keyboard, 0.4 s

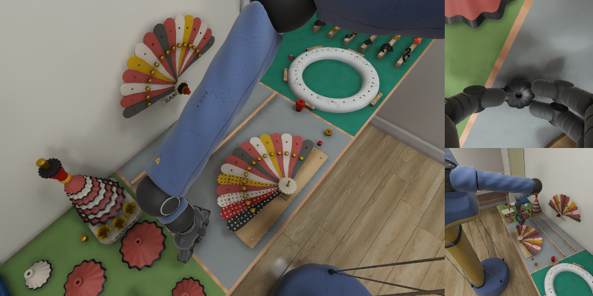R -146 809 153, -1 100 1, 33 0 94, 30, tips 0 -28 159, 15 25 160, -15 25 160. Base. Camera 1590, -6 86 51, 100 8 0

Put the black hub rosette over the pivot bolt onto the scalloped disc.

> d7 r75 w3 x15
